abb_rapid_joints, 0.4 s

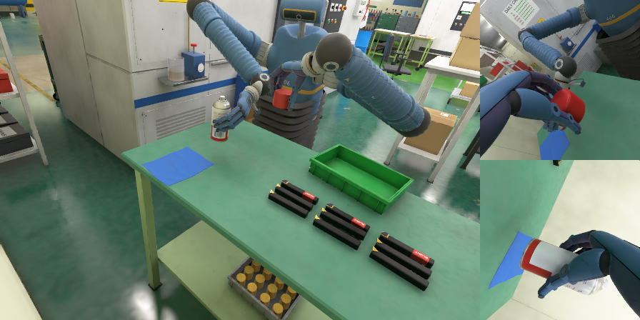R joints 127 6 -117 104 -141 73 -136, 793 134 954, 70 -52 -48, 61 79 3, 67, tips 14 0 145, 23 84 143, 6 81 143, -11 80 139. L joints 94 55 -57 88 137 -98 -62, 692 332 1082, -8 -26 -96, 32 90 -28, 66, tips 15 -6 146, 23 -87 142, 6 -88 143, -11 -80 137. Torso joints 224. Camera 1444 741 1365, -68 -51 -53, -64 76 10
T_ROB_R: MoveAbsJ [126.7,5.9,-117.3,103.7,-140.6,73.3,-136.2], vmax, fine, tool0;
T_ROB_R: g_MoveTo 67.3;
T_ROB_R: Set_thumb [13.9,0.5,144.8];
T_ROB_R: Set_index [22.5,84.3,143.1];
T_ROB_R: Set_middle [5.7,81.1,143.4];
T_ROB_R: Set_ring [-10.7,79.7,138.9];
T_ROB_L: MoveAbsJ [93.7,55.2,-57.4,88.4,137.3,-97.6,-61.6], vmax, fine, tool0;
T_ROB_L: g_MoveTo 66.1;
T_ROB_L: Set_thumb [14.9,-6.5,145.8];
T_ROB_L: Set_index [23.3,-87.5,142.4];
T_ROB_L: Set_middle [5.8,-87.6,142.6];
T_ROB_L: Set_ring [-10.9,-79.8,137.4];
Set_torso [224.1];

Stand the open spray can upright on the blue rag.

T_ROB_R: MoveAbsJ [125.6,6.3,-118.2,99.6,-141.0,71.1,-137.5], vmax, fine, tool0;
T_ROB_R: g_MoveTo 51.9;
T_ROB_R: Set_thumb [14.4,26.5,147.2];
T_ROB_R: Set_index [20.8,61.3,139.1];
T_ROB_R: Set_middle [5.7,68.6,140.1];
T_ROB_R: Set_ring [-10.7,76.9,138.2];
T_ROB_L: MoveAbsJ [90.3,66.3,-57.2,93.2,138.2,-95.6,-63.4], vmax, fine, tool0;
T_ROB_L: g_MoveTo 51.1;
T_ROB_L: Set_thumb [16.1,-35.0,146.3];
T_ROB_L: Set_index [21.4,-63.6,138.1];
T_ROB_L: Set_middle [5.9,-73.7,139.5];
T_ROB_L: Set_ring [-10.6,-77.8,137.1];
